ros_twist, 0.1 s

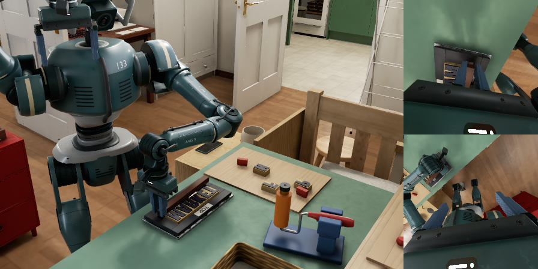R 318 -126 1328, 0 0 -100, 0 -100 0, 110. L 423 47 887, -1 4 -100, -91 -40 -1, 19. Base. Camera 1369 -326 1627, -79 42 -44, 47 88 1

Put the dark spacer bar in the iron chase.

right_twist: {linear: {x: 0.000, y: 0.000, z: 0.000}, angular: {x: 0.00, y: 0.00, z: 0.00}}
right_gripper: {position: 0.110}
left_twist: {linear: {x: 0.004, y: 0.003, z: -0.012}, angular: {x: 0.00, y: 0.00, z: 0.00}}
left_gripper: {position: 0.000}
cmd_vel: {linear: {x: 0.000, y: 0.000}, angular: {z: 0.00}}
